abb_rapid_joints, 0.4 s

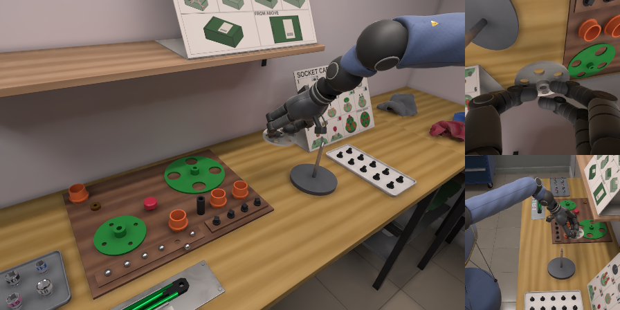R joints 143 36 -124 113 -59 5 82, 829 -172 176, 58 8 -81, 8 99 15, 9, tips 0 -19 159, 15 20 161, -15 3 158. Torso joints 360. Base. Camera 262 327 574, 71 -43 -55, -48 -87 6
MoveAbsJ [142.8,36.3,-124.1,112.8,-58.8,4.9,82.3], vmax, fine, tool0;
g_MoveTo 8.5;
Set_thumb [0.0,-19.4,159.1];
Set_index [15.2,20.1,161.1];
Set_middle [-15.2,3.1,157.6];
Set_torso [360.3];
Set_base [0.0,0.0,0.0];

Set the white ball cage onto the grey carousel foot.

MoveAbsJ [143.3,43.7,-122.3,114.6,-63.2,5.1,77.0], vmax, fine, tool0;
g_MoveTo 0.0;
Set_thumb [0.0,-13.3,155.8];
Set_index [15.2,10.0,156.1];
Set_middle [-15.2,3.4,157.7];
Set_base [-0.2,0.1,0.0];
